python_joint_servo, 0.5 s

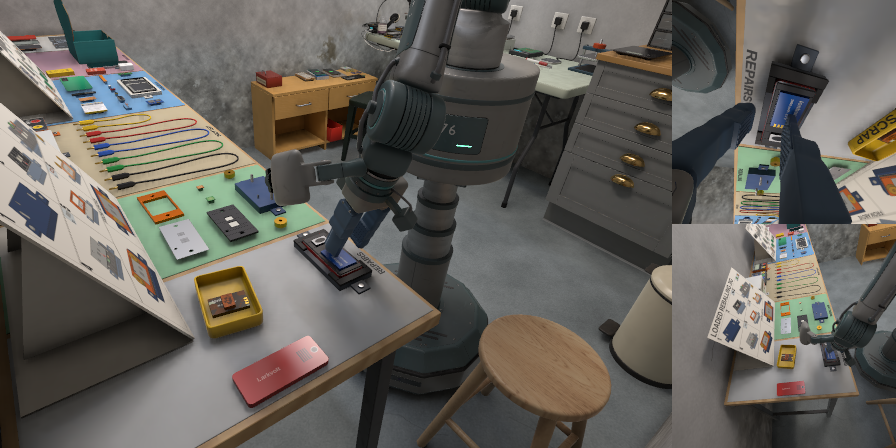R joints 6 59 87 -31 42 147, 611 -144 840, -10 -34 -94, 80 -59 13, 37. Torso joints 267. Base. Camera 1139 -4 1249, -80 -21 -56, -29 96 5
arm.servo_j([0.099, 1.037, 1.523, -0.544, 0.730, 2.571])
arm.gripper.move(0.037)
torso.move(0.267)
base.move(0.000, 0.000, 0.000)

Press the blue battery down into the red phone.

arm.servo_j([0.097, 1.034, 1.518, -0.543, 0.735, 2.552])
arm.gripper.move(0.040)
torso.move(0.266)
